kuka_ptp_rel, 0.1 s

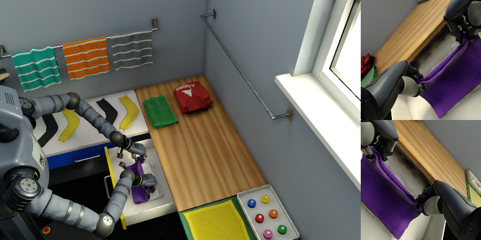R joints 50 22 -84 82 21 -55 63, 560 -32 771, 0 0 -100, 97 24 0, 1, tips 16 38 125, 22 54 127, 3 53 125, -11 44 119, -27 49 110. L joints 51 38 -86 89 25 -46 60, 560 148 771, 0 0 -100, -97 24 0, 1, tips 15 -37 125, 20 -55 125, 1 -52 126, -13 -47 121, -27 -49 110. Torso joints 751. Base. Camera 401 -1091 2397, 21 66 -73, 95 -31 -1

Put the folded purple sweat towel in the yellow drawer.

R: PTP_REL {A1 0.11, A2 -0.46, A3 -0.06, A4 -1.00, A5 0.50, A6 0.26, A7 -0.50}
R: GRIP(0.0)
L: PTP_REL {A1 -0.03, A2 -0.42, A3 -0.01, A4 -0.88, A5 0.11, A6 0.44, A7 -0.23}
L: GRIP(0.0)
